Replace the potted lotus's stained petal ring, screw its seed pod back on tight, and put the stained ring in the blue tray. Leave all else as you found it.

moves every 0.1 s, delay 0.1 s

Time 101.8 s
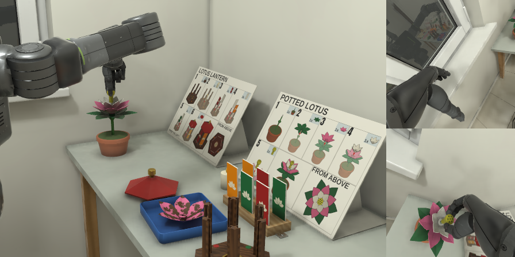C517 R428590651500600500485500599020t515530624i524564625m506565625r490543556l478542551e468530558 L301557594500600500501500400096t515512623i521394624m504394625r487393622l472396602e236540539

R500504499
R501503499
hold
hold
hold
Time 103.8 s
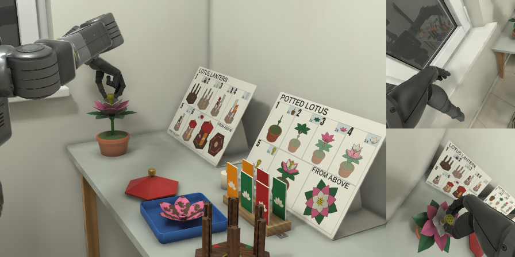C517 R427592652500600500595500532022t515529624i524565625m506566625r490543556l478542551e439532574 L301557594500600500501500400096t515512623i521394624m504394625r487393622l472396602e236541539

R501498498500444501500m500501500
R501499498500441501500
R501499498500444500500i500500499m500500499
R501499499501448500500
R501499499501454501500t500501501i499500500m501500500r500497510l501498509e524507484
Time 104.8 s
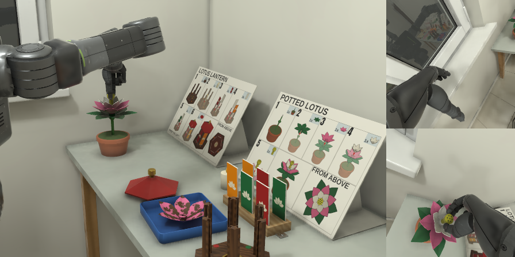C517 R428592651500600500491500600023t516529624i524568625m507568625r490540566l479539560e469532558 L301557594500600500501500400096t515512623i521394624m504394625r487393622l472396602e236541539

R499499500500543500500t501518494i499491497m500491497r500500497l501500497
R499499500500551499500t502519494i499491497m500491497r500500497l501501497
R499499500500556499500m500491497r500500497
R499499500500559499500r500500497l500500498
R499499500500559500500r500500497l500500498
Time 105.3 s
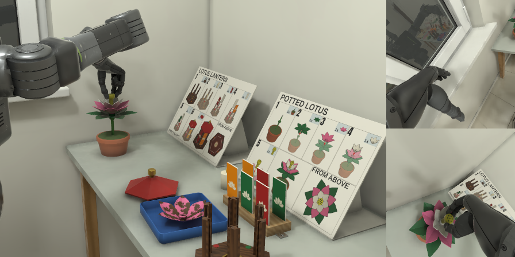C517 R427592651500600500566500575020t514531624i524565625m506566625r490540561l479540555e457529566 L301557594500600500501500400096t515512623i521394624m504394625r487393622l472396602e236540539

R499499499500548500500
R499499499500531500500t503517494i499493498m500492497l500500498
R500499499500511500500t502508498i499497499m500496499l501500500
R500498498500494500500t500499500i499500500m500499500r500500501l500500501
R501498498500474500500t500498500i500501500m500501500
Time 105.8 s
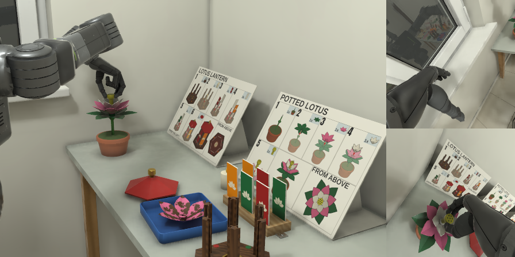C517 R427592652500600500596500527021t514531624i524566625m506567625r490540558l479540553e438532574 L301557594500600500501500400096t515512623i521394624m504394625r487393622l472396602e236540539

R501499499499455500500t500498500i500501500m500501500
R502499498499445500500
R502499498500442501500m500501500
R502499498500444501500i500499500
R501499499501448501500e532505480
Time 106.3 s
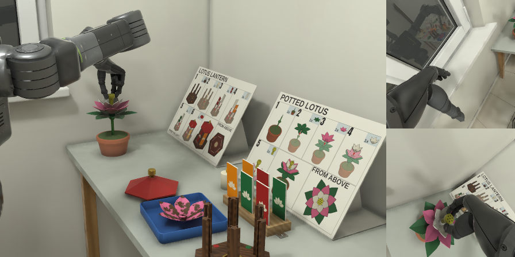C517 R427592651500600499545500589025t515528624i524568625m506568625r490540560l478540554e458529565 L301557594500600500501500400096t515512623i521394624m504394625r487393622l472396602e236540538

R501499499501455501500t500503500i500497500m500496500r500500507l501499505
R501498500501467501500i500501500m500495500
R502499500500481501500t501500500m500495500
R501499499500498500500t501505499i499498500m500499499r500500501l500500501
R500499499500515500500t500513496i499494499m500496498r500500497l500500498
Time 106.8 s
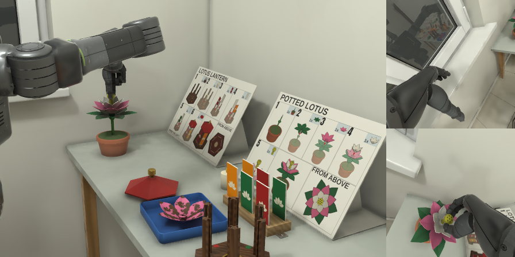C517 R428592651500600500488500599024t516528625i524568625m506566626r490540566l479539559e468532559 L301557594500600500501500400096t515512623i521394624m504394625r487393622l472396602e236540538

R499500499500532500500t500514496i499493499
R499500499500543500500m500495498r500500497l501500497
R499499500500551500500t502513496i499494498m500494497r500500497
R499500500500556500500t502515496i499493498m500493497r500500497l501501498
R499499500500558499500t502517495i499492498m499492497r500500497l500500498
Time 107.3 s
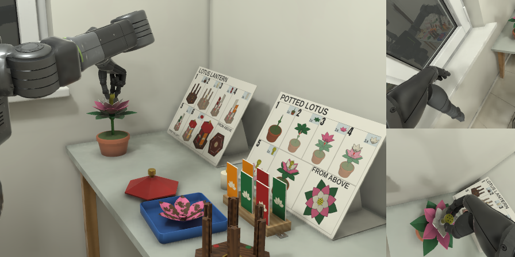C517 R428592651499600500552501586021t514530624i523565625m506566625r490540562l479539556e461529564 L301557594500600500501500400096t515512623i521394624m504394625r487393622l472396602e236540538

R499499500500559499500t503518494r500500497l500500498
R499499499500547499500l500500498
R499499498500530500500t503516495i499494498m500493498r500500498
R500499498499509500500t501506499i500497499m500497499r500501500
R501498498499492500500t500499500i500499500m501500500r500500501l500500501
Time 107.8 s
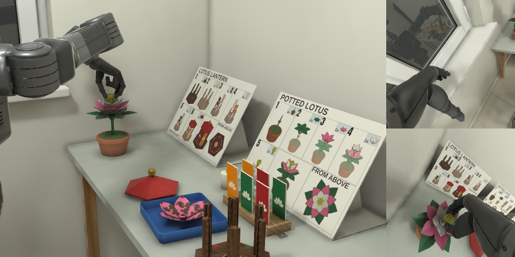C517 R427592652500600501597500526020t514531624i524566625m506566625r491540558l479540553e439532574 L301557594500600500501500400096t515512623i521394624m504394625r487393622l472396602e236540539

R501498498500472500500t500498500i500501500m500501500
R501499499500454500500t499498500m500501500
R502499498500444500500i500501500
R502499498500441501500m500500499
R502499498500444501500
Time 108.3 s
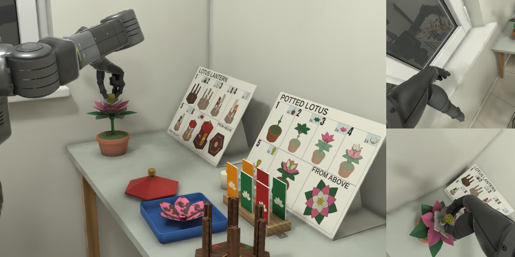C517 R427592651501600500560500580025t514528624i524567625m506568625r491540560l479540554e454529568 L301557594500600500501500400096t515512623i521394624m504394625r487393622l472396602e236540538

R501499499500449501500e530504480
R501499500500456501500t502503501i500495500m501497501r499500507l500499506
R501498500501469501500t502503500
R501498500501483501500t501500500m500496501
R501499499501500500500t500504499i499498499m500499499r500501501
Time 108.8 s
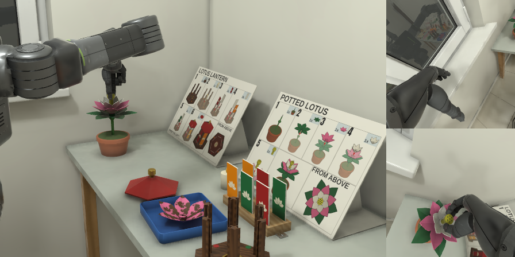C517 R428592651500600500489500599023t515528625i524565626m507566626r490540566l479539559e468532559 L301557594500600500501500400096t515512623i521394624m504394625r487393622l472396602e236540539

R500499499500516500500t500512497i499495498m500496498r500501498l500501498
R500499498500533500500t501520494i498492497m500493496r500500497l501500497
R500499499500545500500t502521493i498490497m499491496r500500497l501501497
R500499500500552500500r500500497l501501497
R499499500500557500500t502519494r500500497
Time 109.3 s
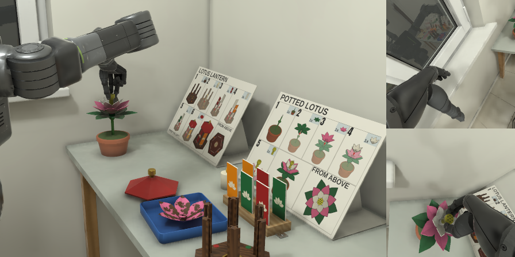C517 R427592651500600500536500593020t515531624i524565625m506566625r490540563l479539557e464529562 L301557594500600500501500400096t515512623i521394624m504394625r487393622l472396602e236540539

R500499500500559499500r500500497l500500498
R500499499500558499500r500500497l500500498
R500499499500544500500
R500499498500528500500r500501497l500501498
R500499498500514500500
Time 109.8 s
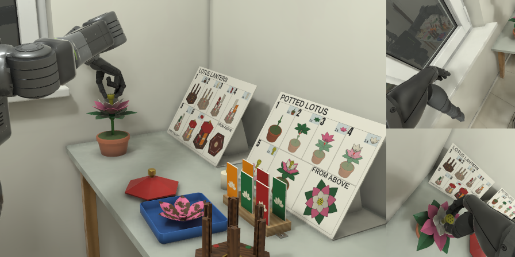C517 R427592652500600500595500530020t514531624i523564625m506566625r490540559l479540554e441531573 L301557594500600500501500400096t515512623i521394624m504394625r487393622l472396602e236540539

hold
Rr500501499l500501498
hold
hold
R500499498500493500500t501510497i499494498m500495498
R500498498500483500500t500501500i500499500m500499500l500500501
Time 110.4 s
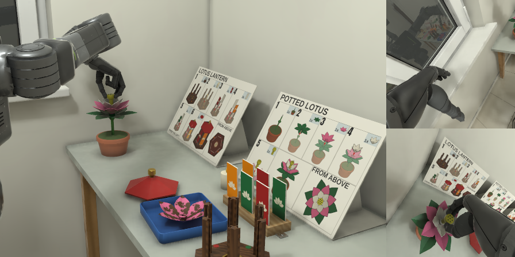C517 R427592652500600500598500522020t514531624i524565625m506566625r490542557l478542551e437532575 L301557594500600500501500400096t515512623i521394624m504394625r487393622l472396602e236540538

R501498498499465500500t500499500i500501500m500501500
R502499498499450500500t499498500i500501500m500501500
R502499498500443501500t499498500i500502500m500502500
R501499498500441501500
R501498499500445501500
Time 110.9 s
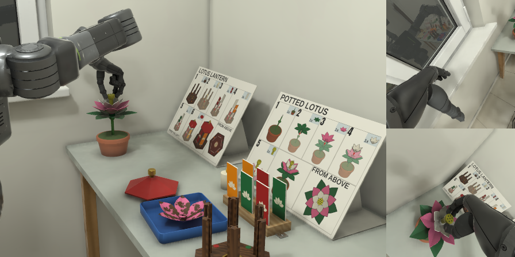C517 R427592651501600499565500576025t514528624i524567626m505568625r490542557l478542552e455529567 L301557594500600500501500400096t515512623i521394624m504394625r487393622l472396602e236540538

R501499499501449501500m500499500e530504480
R501499500501458501500t501504500i500494500m501495500r500498509l501497508
R501498500501470501500
R501498500501486501500t501503500m501495500
R500499499501503501500t500507498i499497499m500498499l500500501
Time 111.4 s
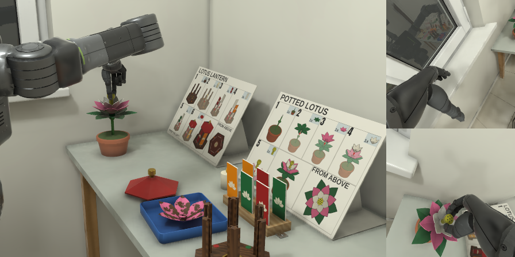C517 R428592651500600500491500600022t515528625i524566626m506566625r490540564l479539558e468531559 L301557594500600500501500400096t515512623i521394624m504394625r487393622l472396602e236540538

R500499498500520500500t500515495i499494497m500495497r500501498l501501498
R499499498500535500500t501518494i499493497m499494497r500500497e486494510
R499499499500546500500i499492497m499492497r500500497l501501497
R499499500500553500500t502517494i498490497r500500497
R500499500500558499500t503518494m500491496r500500497l500500498
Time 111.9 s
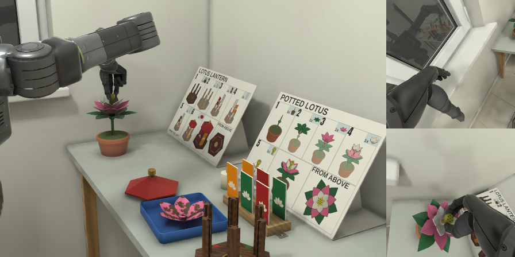C517 R428592651499600500530500595020t514531624i525565625m506566625r490540563l479540557e463530562 L301557594500600500501500400096t515512623i521394624m504394625r487393622l472396602e236540538

R500499500500559499500r500500497l500500498
R499498500500556499500m500492497r500500497l500500498
R499498499500542499500
R500498499500524500500t502513496i499493498m500494498l500500499
R500498498500504500500t501504499i500498499m500498499r500500501l500500501
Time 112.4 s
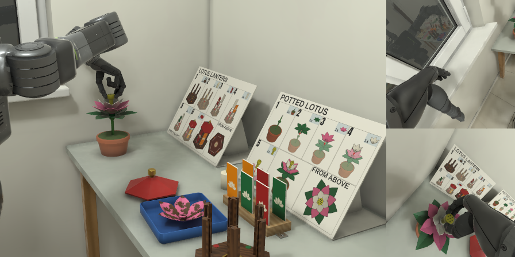C517 R427592652500600500595500532019t514531624i524565625m506566625r490540559l479540554e440531574 L301557594500600500501500400096t515512623i521394624m504394625r487393622l472396602e236540538

R501497498500487500500t500499500i500501500m500500499
R501498498500466500500t500498500i500501500m500501500
R502498499500450500500t500498500i500501500m500501500
R502499498499442500500t500499500i500501500m500501500
R502499498500442501500
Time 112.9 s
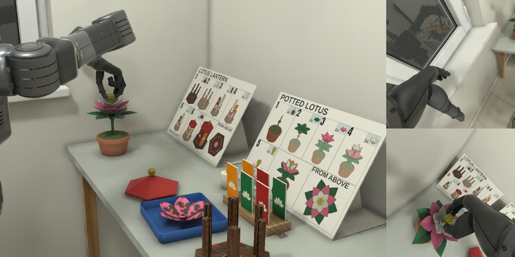C517 R427592652501600500578499563024t514528624i525567625m506568625r490540560l479540554e450529569 L301557594500600500501500400096t515512623i521394624m504394625r487393622l472396602e236540538

R501499499500445501500
R501499499500450501500i499500500m501501500r500500503l500499503e527502481
R501499500501460501500t501503500i499495500m501496500r500500506l500499505
R502498500501472501500
Rt500499500
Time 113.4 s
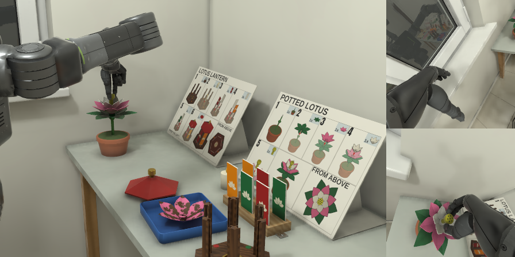C517 R428592651500600500499500600024t515528624i524567625m506568625r491540563l478539557e467530559 L301557594500600500501500400096t515512623i521394624m504394625r487393622l472396602e236541539

R500499499500504500500t500503499i500498499m500500499
R500500499500522500500t500511497i499495498m499497498r500501498l501500498
R499500498500538500500t501519494i499492497m499493497r500500497e485494510
R499499499500548500500t502520494i498491497m499492497l501500497
R499499500500554500500t502518495r500500497l501500497
